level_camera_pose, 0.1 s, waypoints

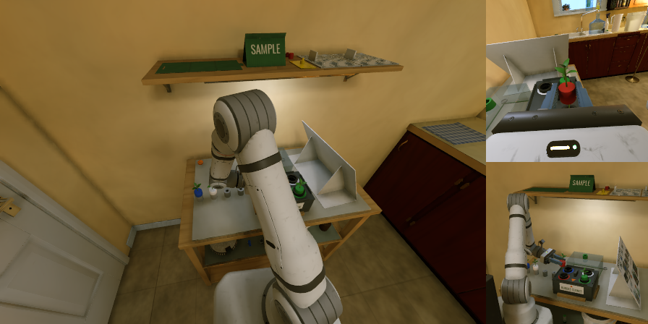R 123 528 454, 97 21 10, 10 1 -99, 33. Base. Camera 750, 0 68 74, 100 0 0
R531632363597521510510501401033 B500500500

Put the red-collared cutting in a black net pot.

R531638364598508519519501402032 B501500500
